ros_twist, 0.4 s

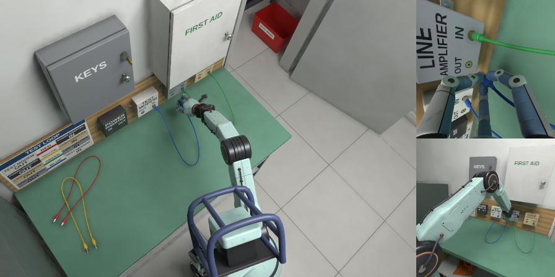R 711 -182 135, 77 2 -64, -62 28 -74, 10, tips 0 -13 144, 13 3 145, -13 2 145. Base. Camera -25 466 1677, 28 -37 -89, -61 -78 13

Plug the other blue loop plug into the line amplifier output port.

twist: {linear: {x: 0.035, y: 0.000, z: 0.001}, angular: {x: 0.05, y: -0.14, z: 0.14}}
gripper: {position: 0.000}
thumb: {thumb_x: 0.000, thumb_y: 0.000, thumb_z: 0.000}
index: {index_x: 0.000, index_y: 0.000, index_z: 0.000}
middle: {middle_x: 0.002, middle_y: 0.001, middle_z: -0.001}
cmd_vel: {linear: {x: 0.000, y: 0.000}, angular: {z: 0.000}}
